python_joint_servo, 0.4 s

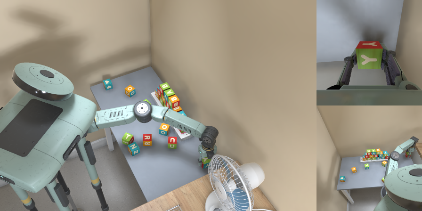R joints 53 100 103 45 74 87 -141, 411 -667 64, 1 0 -100, 71 -71 1, 50. Torso joints 606. Camera -559 -819 1620, 60 27 -75, 39 -92 -1
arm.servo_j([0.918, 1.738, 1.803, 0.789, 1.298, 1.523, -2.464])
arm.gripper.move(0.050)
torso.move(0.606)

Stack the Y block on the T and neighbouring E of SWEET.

arm.servo_j([0.666, 1.887, 1.723, 1.028, 1.224, 1.605, -2.478])
arm.gripper.move(0.042)
